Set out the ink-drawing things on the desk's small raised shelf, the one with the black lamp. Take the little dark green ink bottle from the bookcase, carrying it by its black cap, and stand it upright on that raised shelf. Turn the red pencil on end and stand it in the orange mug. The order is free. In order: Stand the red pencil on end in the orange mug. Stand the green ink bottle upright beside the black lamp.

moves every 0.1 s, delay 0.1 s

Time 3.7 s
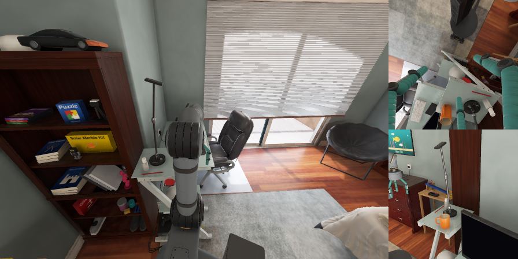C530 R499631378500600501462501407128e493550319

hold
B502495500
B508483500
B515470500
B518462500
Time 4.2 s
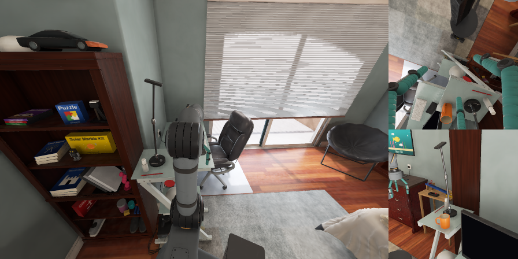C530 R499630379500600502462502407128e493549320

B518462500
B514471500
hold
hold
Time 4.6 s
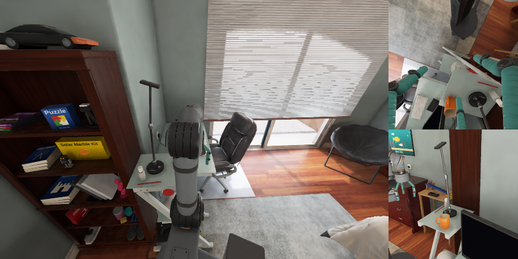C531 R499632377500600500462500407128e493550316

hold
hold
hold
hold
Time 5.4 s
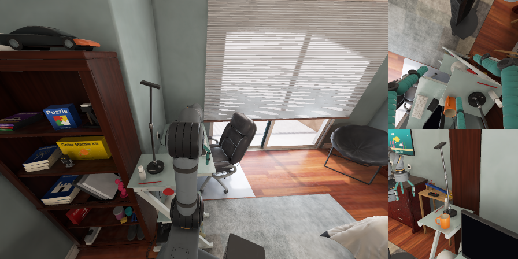C530 R499631378500600501462501407128e493550320

R495503503500499500487
R490507504499497500475
R481512507499495500500
R473517511499493500470
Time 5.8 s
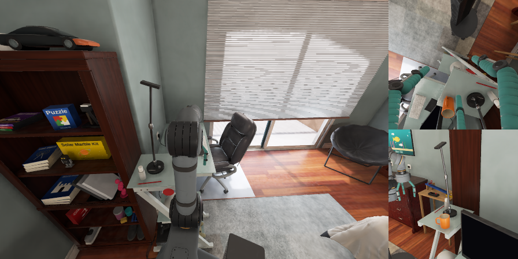C530 R496633380500600500465500406116e493550321

R467522514499492500500
R464524515499491501474
R462524514500490501500
R462524514500490500480
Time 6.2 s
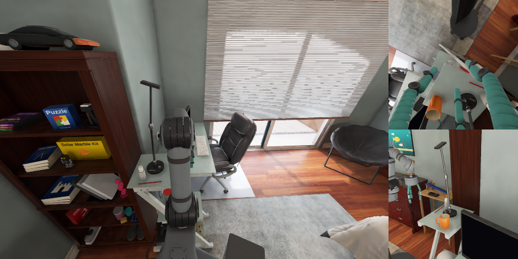C530 R481643385500600497477498403080e487551330

R463524513500491500500
R463525513501491501479
R462526513501491501500
R463526512502491501482
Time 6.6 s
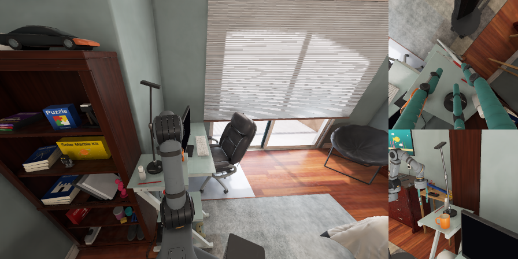C530 R465654391501600497491497400053e478554340

R463526511502491501500
R464527510502491501484
R466528510502492501500
R470528509502493501500
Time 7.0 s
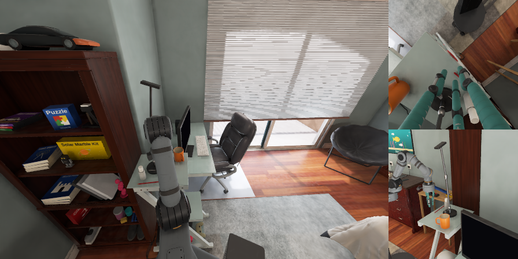C530 R449666396501600498505498400033e468560350

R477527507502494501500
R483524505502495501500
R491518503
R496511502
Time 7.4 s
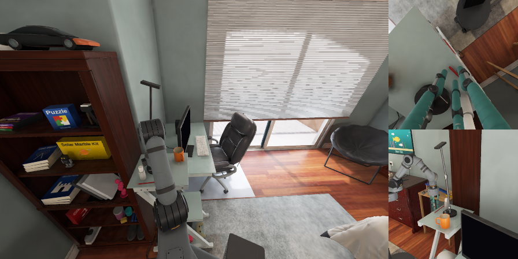C530 R439678398500600499513499401033e459566357

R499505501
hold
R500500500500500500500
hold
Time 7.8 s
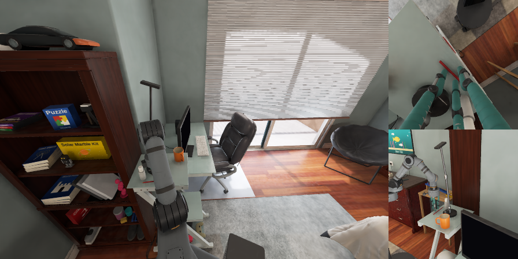C530 R439680399500600500513500401033e458567358

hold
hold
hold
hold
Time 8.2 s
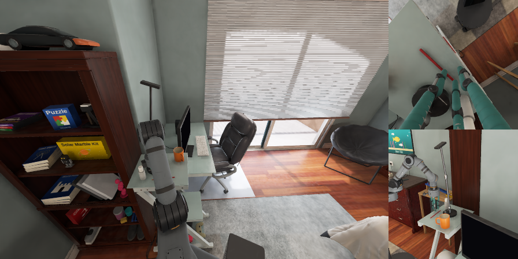C530 R439680399500600500513500401033e458567358

R507500502
R514501506
R526501511500499500500
R535502514
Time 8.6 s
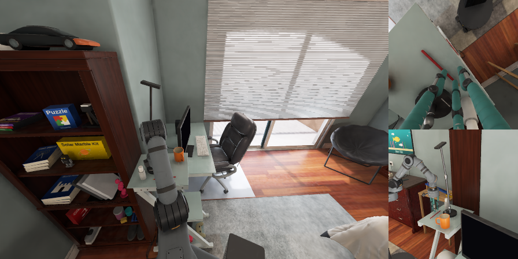C530 R443680400500600500514500401033e460568359

R539502515
R537502515
R528502512
R517501508
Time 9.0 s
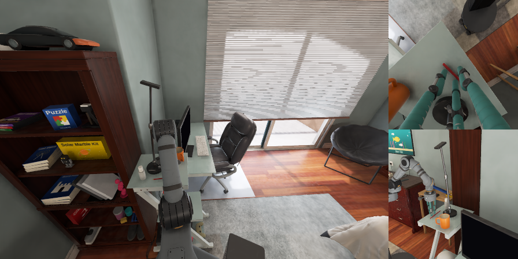C530 R459681407500600500514500401033e469569363

R508500503
R502500501
hold
hold
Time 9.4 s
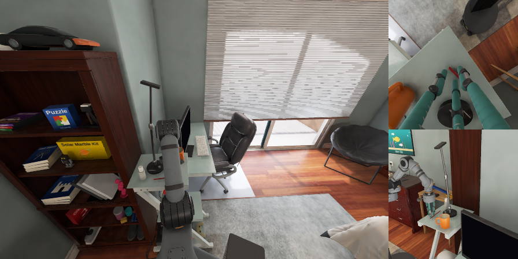C530 R462681408500600500514500401033e472569364

hold
R499502500501500500500
R499504501
R498505501
R498505502
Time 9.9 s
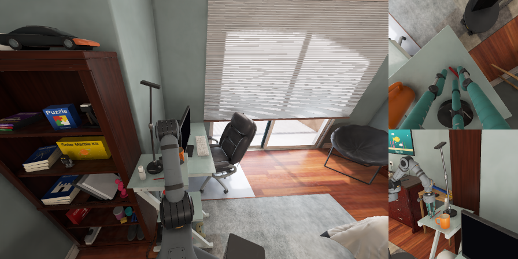C530 R462682408500600501514501401033e472569364

R499504501
R500504500
R500504500
R500505500
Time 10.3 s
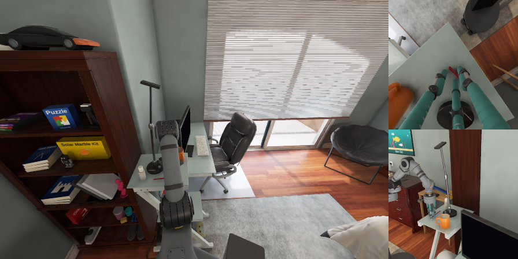C530 R461684409500600501514501401033e471571365

R500505500
R500505500
R500504500
R500504500
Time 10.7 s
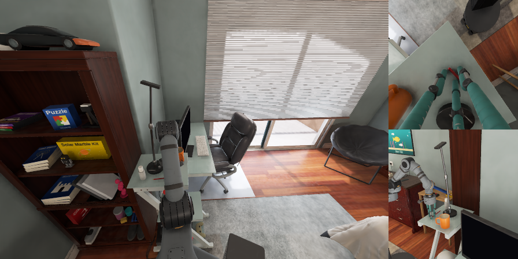C530 R461686409500600501514501401033e471572366

R500500500
hold
hold
hold
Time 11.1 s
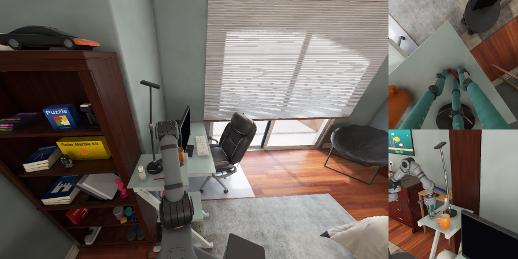C530 R461686409500600501514501401033e471572366

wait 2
R500501500500500500488
R500502500500500500480
hold
R500503500500500500481
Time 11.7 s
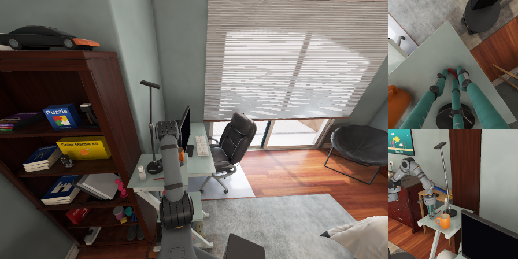C530 R461686409500600501514501401027e471572367

hold
hold
hold
R499501500
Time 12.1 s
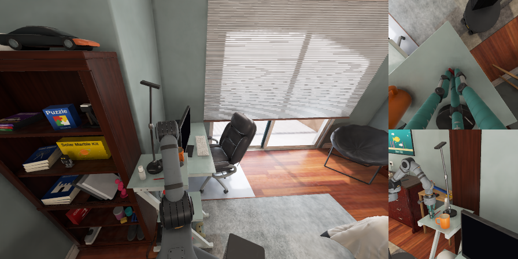C530 R461687409500600501514501401013e471572367

R499498500
R499494500
R500487500
R500483500
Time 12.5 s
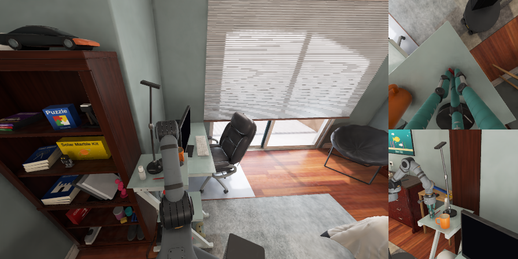C530 R461685409500600501514501401013e471571366

R501488500
hold
hold
hold
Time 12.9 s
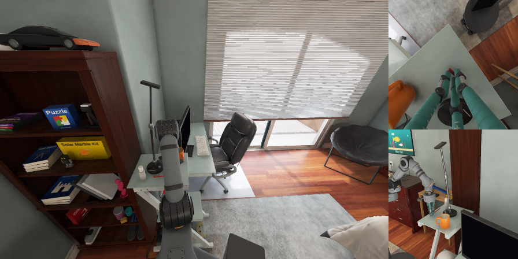C530 R461681409500600501514501401013e472569364

R500497502501499498500
R501493505503498496500
R503488510505495493500
R504483514506493491500
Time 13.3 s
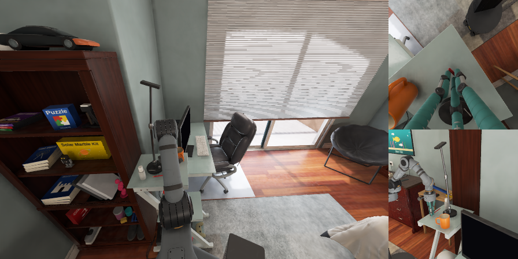C530 R462679410504600504517503401013e471569363

R505479518508491488500
R506478519509490487500
R505476520509490486500
R505476520509491486500
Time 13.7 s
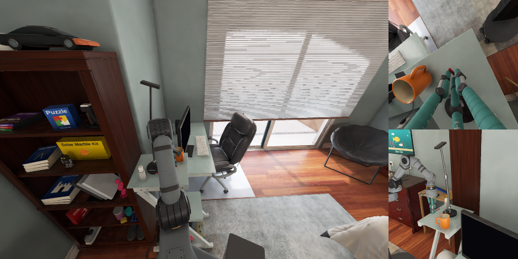C530 R464669418519597517531510406013e466566359

R505476521510491486492
R505476521510490486500
R505476520509491486500
R505475521510491486500
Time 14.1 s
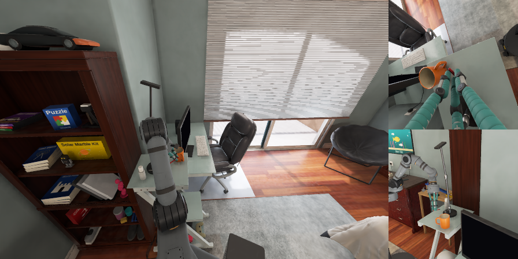C530 R466659427534588533547515413013e461564355

R505475521510491486500
R504475521509490486500
R504475521509490486500
R503475521510491487500
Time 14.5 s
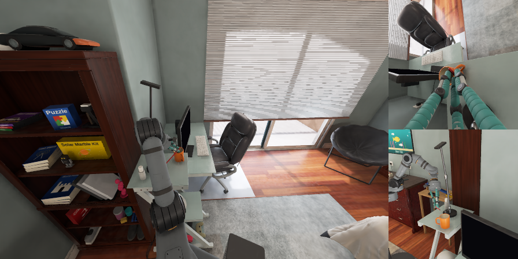C530 R469648436545574550562515423012e457564353

R503474521510491487500
R503473522510491486500
R503474522510491486500
R502475522510490487500
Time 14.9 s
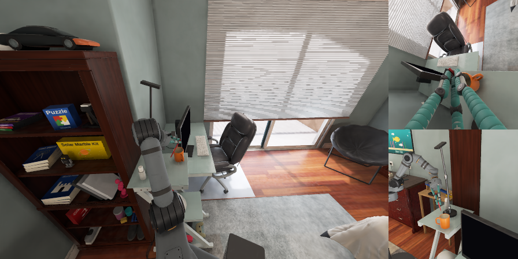C530 R470636445550556566575511434012e456563352

R502477522510490487500
R502480522510491487500
R501486522509492488500
R499493520508492489500
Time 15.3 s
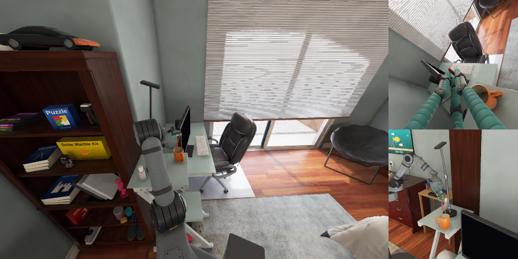C530 R471627455549536580584504447012e456564354

R499499514506494492500
R499502509504496495500
R499502504
hold
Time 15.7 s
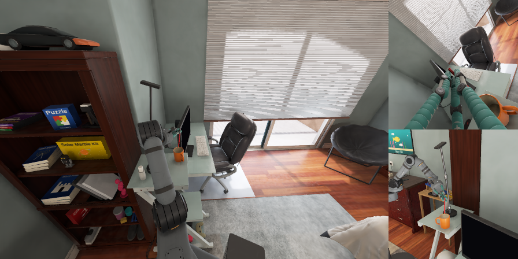C530 R470627461545524586588499453012e456568358

hold
hold
R500506500
R500514501
R500526501501500500500
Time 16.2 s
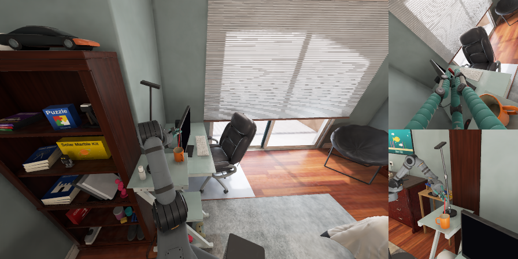C530 R470628461545525586589499453012e455569359

R500536500
R500541500
R500541500
R500535500
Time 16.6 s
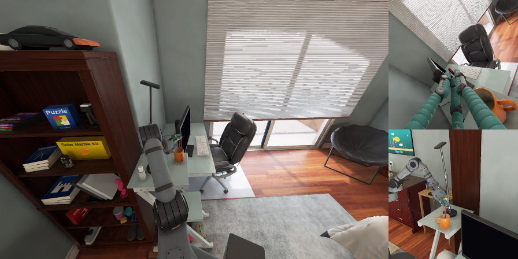C530 R470642461545524586588500453012e452577366

R500526500
R500515500
R500507500500500501526
R500503499
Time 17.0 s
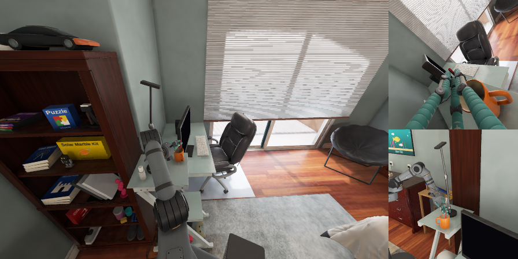C530 R470654461545524586588500453012e450585370

hold
R500500500
hold
hold
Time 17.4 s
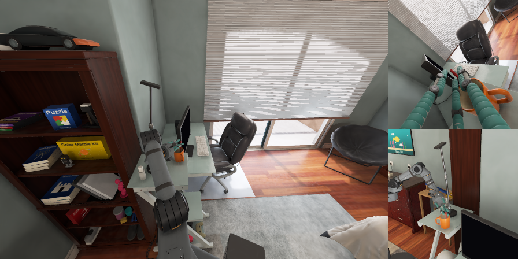C530 R470654461545524586588500453031e450586371

hold
hold
R497498494
R493497487499500499500
R486494476499500498500
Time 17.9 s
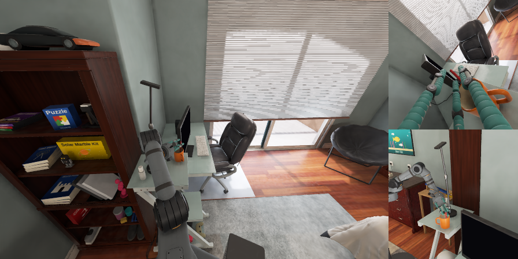C530 R470654460545524586588500453038e450585370

R480492466499500497500
R475493459498500494500
R472493456496500490500
R470494456495500487500
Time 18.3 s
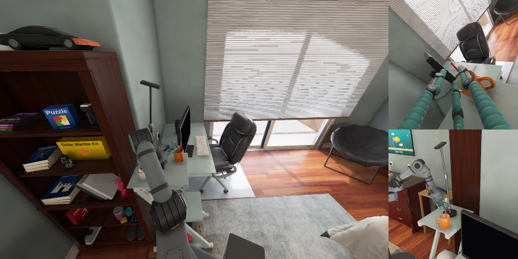C530 R461651446546524586589495454038e441580363

R469496456495499486507
R467496457495499484500
R466496458494499484513
R464497459494498483500
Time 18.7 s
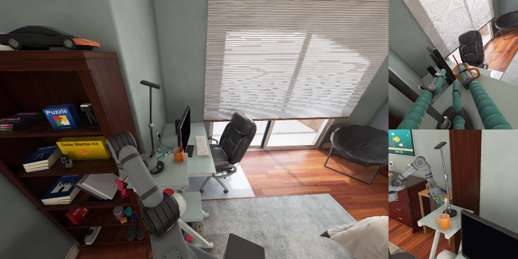C530 R448649427548520585586473458043e427578351

R463497462494497483500
R460497463494496483500
R459497464494496484500
R458498466494496484500
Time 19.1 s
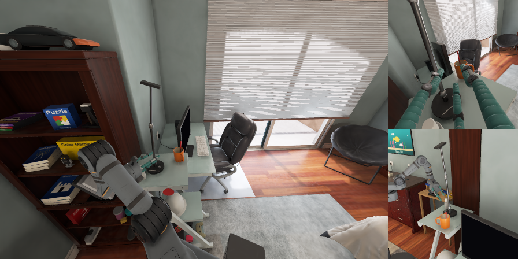C530 R432648410548516586579448466051e412580337

R457498467494495484500
R456499469493495484500
R455500471493494484500
R453501475493493484500
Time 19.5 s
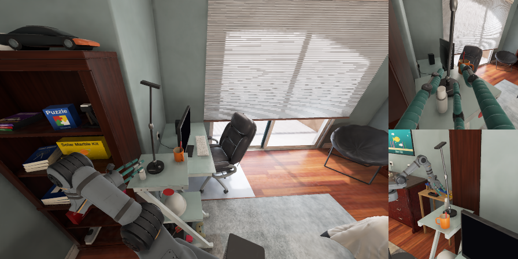C530 R413647396545513588565428477051e400582323

R452502479493493485500
R450502486493492485500
R449502493493491484500
R449501501493491484500
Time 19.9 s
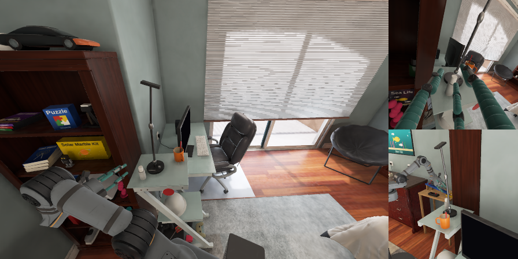C530 R391647386539513591548413492051e392587312

R451501506493491485500
R452501513493490485500
R454501518493490485500
R461500522494491486500
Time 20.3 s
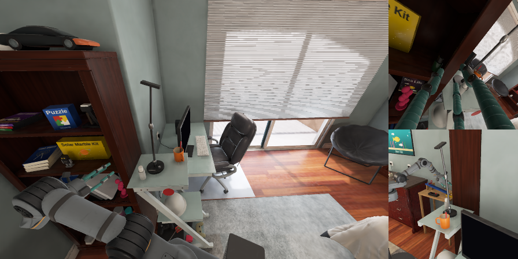C530 R370648388531515594526404507051e387594310

R467500523495491487500
R477500519496493491500
R485499513498495494500
R493499507
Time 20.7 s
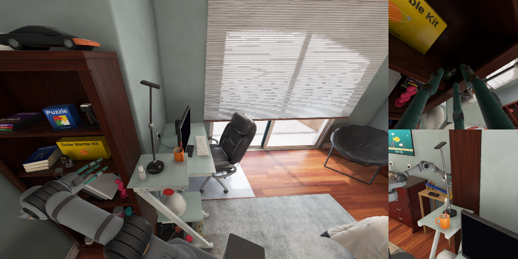C530 R356648397524517595506402516051e385602312

hold
R500500501500499500500
hold
R500500501500500500495
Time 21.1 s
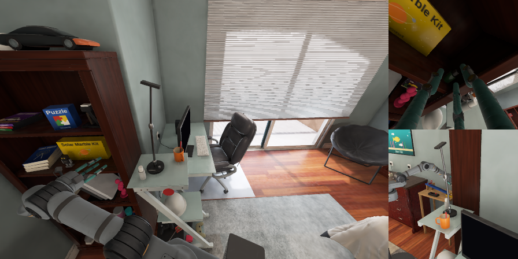C530 R354648399522517596503401517051e384603313

R502501504500501501500
R504502508501502503488
R508504516502504505500
R512505523503506506500
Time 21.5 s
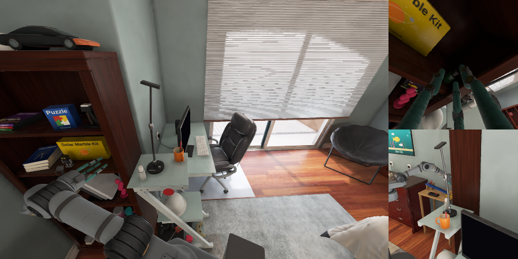C530 R355648401523517596505401516042e385604315

R514507528503506507500
R514507528503506507500
R512506523503505506500
R508504516502503504500
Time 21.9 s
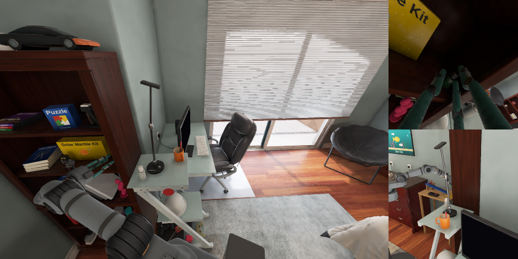C530 R361651412531516594517402511039e386612322

R504502509501502502500
R502501504
hold
hold
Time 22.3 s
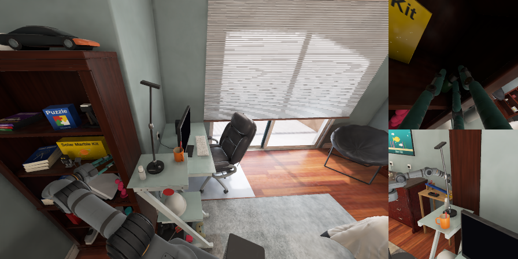C530 R363652416534515593521403508039e387616325

R505500502500502500500
R510502504500503501500
R511503507500503501500
R509502508501503500500
